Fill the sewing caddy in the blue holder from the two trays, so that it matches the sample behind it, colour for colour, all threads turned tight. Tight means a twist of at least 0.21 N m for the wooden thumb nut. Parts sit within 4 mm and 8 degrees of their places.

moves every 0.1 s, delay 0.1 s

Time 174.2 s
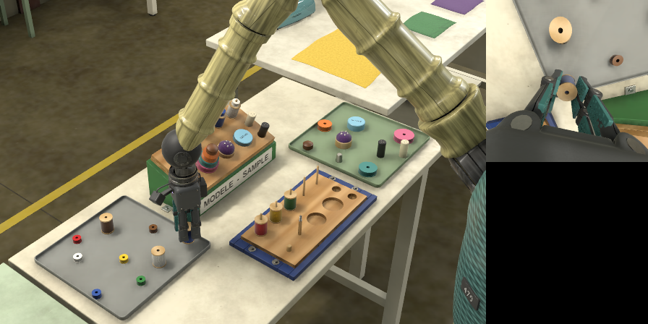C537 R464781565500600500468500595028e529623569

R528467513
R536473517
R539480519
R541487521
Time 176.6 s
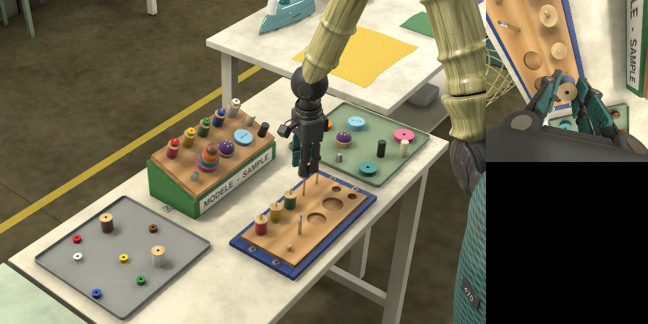C537 R535767608500600500468500595028e579599588

R501504500
R500504500
R500506499
R500509499
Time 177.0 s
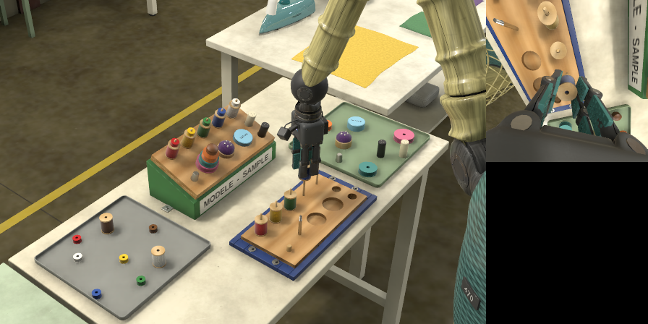C537 R536769608500600500468500595028e577600589

R500514500
R500517500
R500520500
R501521499
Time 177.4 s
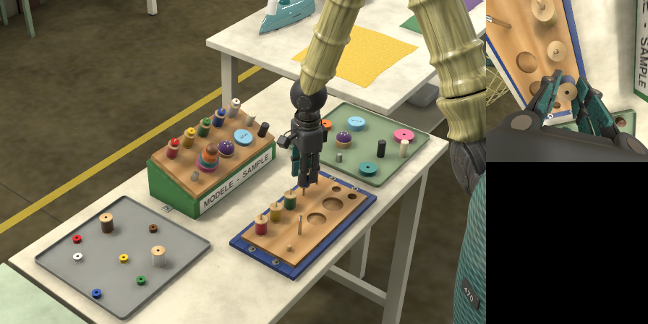C537 R535776608500600500468500595028e571604591

R500517499
R500512500
R501507500
R501503499
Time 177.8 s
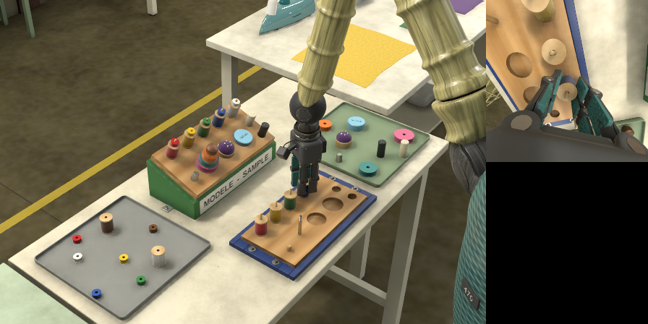C537 R535783608500600500468500595028e563609594

R500500499
hold
R500500500
hold
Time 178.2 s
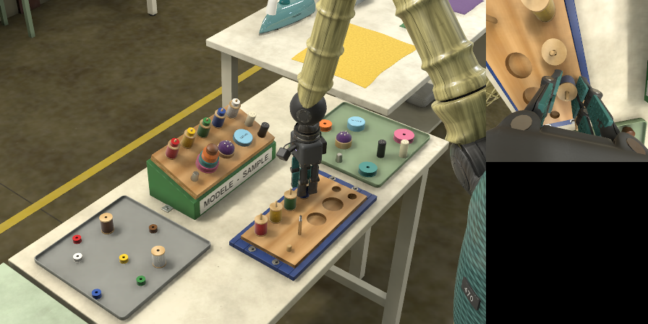C537 R535784608500600500468500595028e563610594

R500500500500500500510
hold
hold
hold
